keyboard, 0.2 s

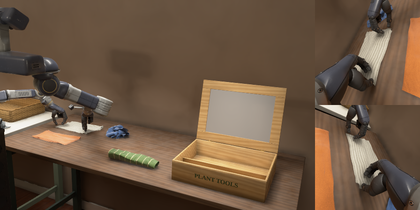R -450 685 1993, 0 100 0, -31 0 95, 25, tips 15 27 124, 23 67 126, 6 67 125, -10 40 66, -22 39 60. L -645 686 2101, 1 100 0, -95 1 -31, 25, tips 15 -27 124, 23 -67 125, 6 -67 125, -10 -40 66, -22 -39 60. Base. Camera 1538, 1 25 97, 100 -2 0

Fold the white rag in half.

R> f4 L> f4 i1 l1
